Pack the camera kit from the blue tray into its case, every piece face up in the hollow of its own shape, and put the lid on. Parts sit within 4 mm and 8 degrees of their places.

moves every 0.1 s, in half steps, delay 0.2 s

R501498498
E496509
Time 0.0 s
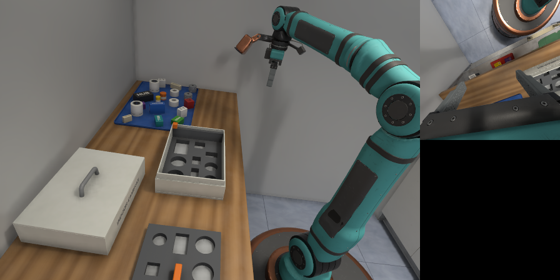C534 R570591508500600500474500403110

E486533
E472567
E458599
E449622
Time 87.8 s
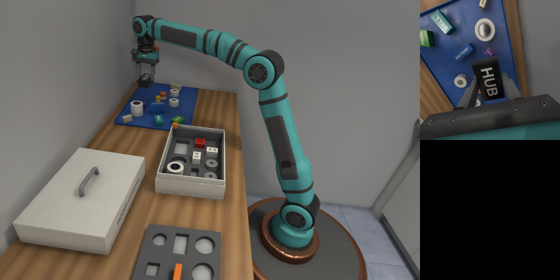C534 R437619545500600500400500504049

R525484453500450500500
R526488453500450500500
R526488452500452500500
R528492454500452500500
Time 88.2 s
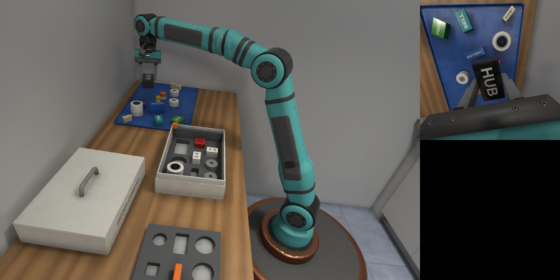C534 R441617537500600500404500472049

R528494453500452500500
R527494453500452500500
R528496451500450500500
R528494451499450502500
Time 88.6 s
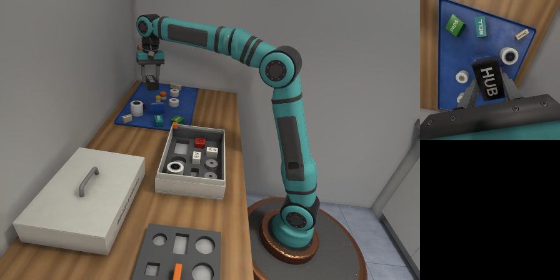C534 R446616530501600500415500447049

R528498451500450500500
R527496452500452500500
R526496453500452500500
R528496454500452500500
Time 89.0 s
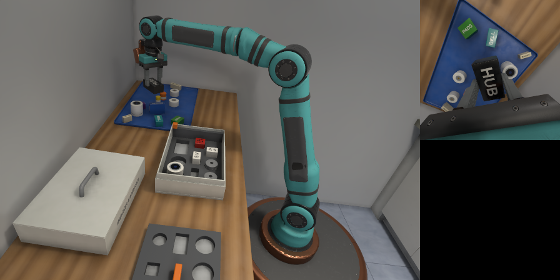C534 R450616523500600500431500427049

R527496454500452500500
R528498452500452500500
R526496453500450500500
R529496453498450501500
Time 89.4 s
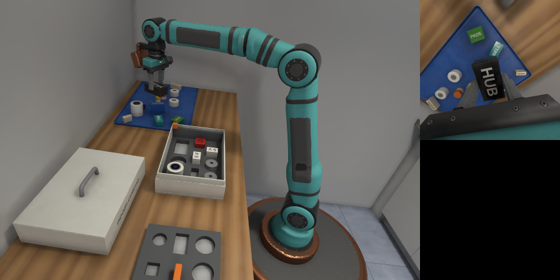C534 R454616515500600500454500411049

R527496453498450501500
R528496454500452500500
R528496454500452500500
R529496453500452500500
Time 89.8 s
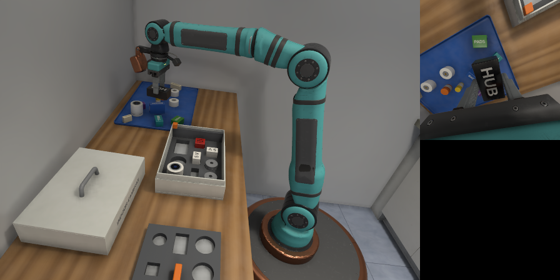C534 R458616508500600500481500402049

R528496453500452500500
R527498454500452500500
R526496453500450500500
R528496453500450500500
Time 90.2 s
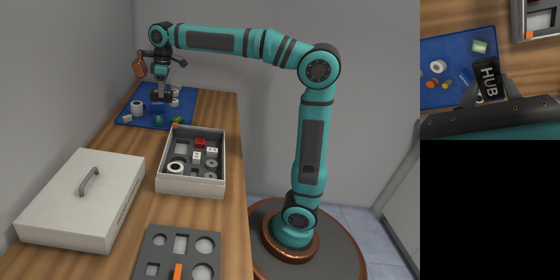C534 R462616500500600500509500400049

R528496452500450500500
R527496454500452500500
R527498454498452499500
R528496456498452499500
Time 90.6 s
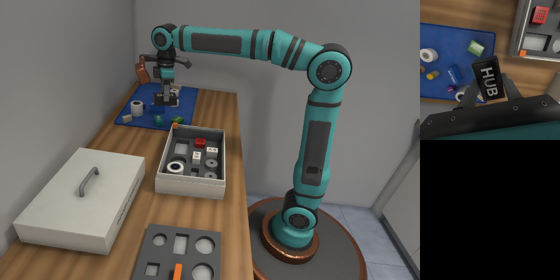C534 R467616492500600501540501408049

R528496454498452499500
R528496454500452500500
R528496454500452500500
R528498453500450500500
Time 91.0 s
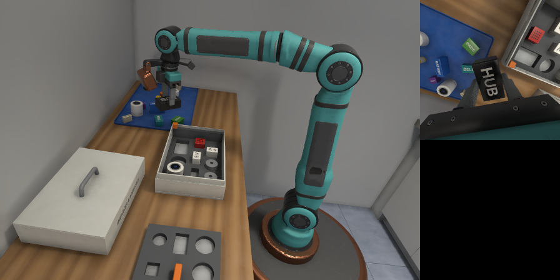C534 R471616484500600500564500423049

R527498454500450500500
R529498455499450501500
R528498455498452501500
R528500455500452500500
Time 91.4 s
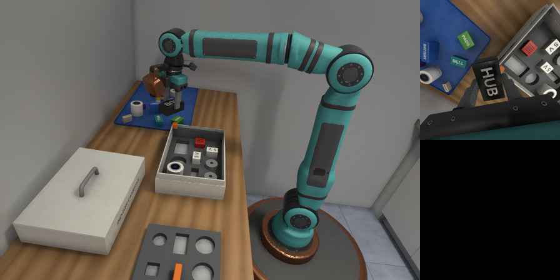C534 R475616478500600501581500441049

R527500455500452500500
R528502453500450500500
R530502451500450500500
R532506448500452500500
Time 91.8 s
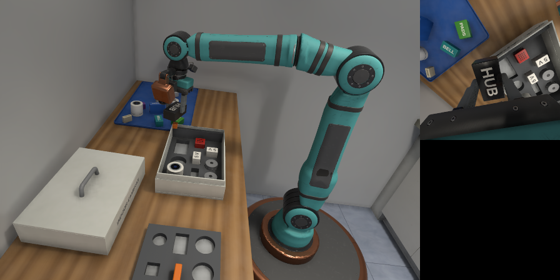C534 R480616470500600501594500466049

R535514440500462500500
R536524437498472498500
R529530452
R518530473498492500500
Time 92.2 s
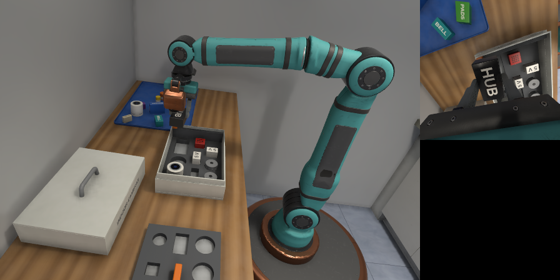C534 R485618461500600501600500491049

R507520490
R504510496
hold
hold
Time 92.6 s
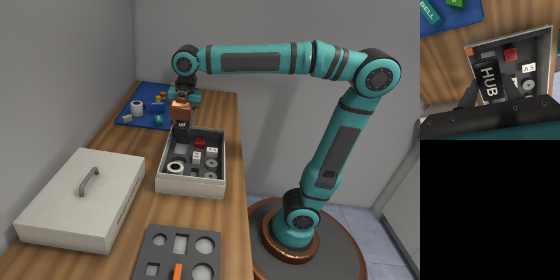C534 R487623457500600500600500496049

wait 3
R502496502
hold
R502498502
R502498502
hold
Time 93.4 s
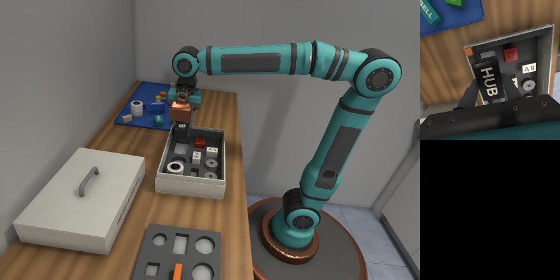C534 R487623457500600500600500496049

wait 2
R504512500
R504528500
R504556500
R502576500
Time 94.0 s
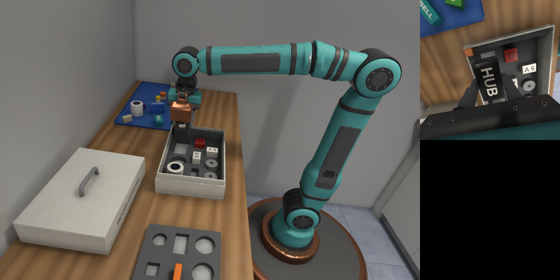C534 R488625457500600500600500496049

R502580500502498500500
R502570500
R502554500
R502544500500500500500
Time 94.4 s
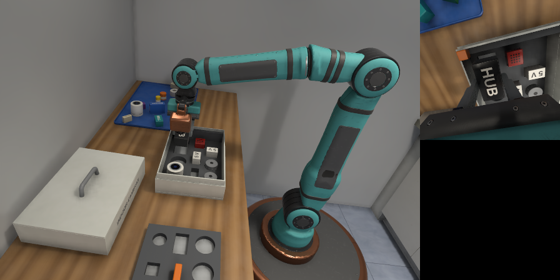C534 R488638457500600500600500497049

R502536500
R502530500
hold
hold
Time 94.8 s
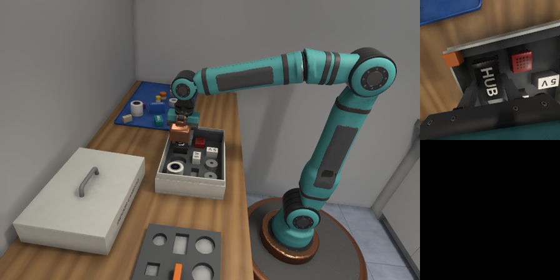C534 R488645457500600500600500497049

R504500500
hold
hold
R502498500
